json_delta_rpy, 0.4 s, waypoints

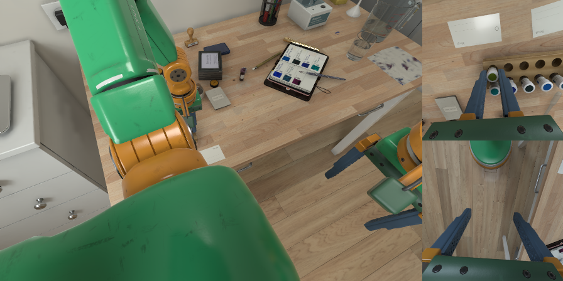R 326 50 212, 0 0 -100, 0 100 0, 80. L 160 389 51, 1 2 -100, -99 10 -1, 21. Camera 80 63 548, 21 46 -86, 91 -42 0

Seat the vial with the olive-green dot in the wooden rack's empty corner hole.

{"right": {"position": {"x": 0.0, "y": 0.0, "z": 0.1}, "rotation": {"roll": 0.1, "pitch": -0.1, "yaw": 0.0}}, "left": {"position": {"x": -0.5, "y": -0.2, "z": -0.3}, "grip": 0.20}}
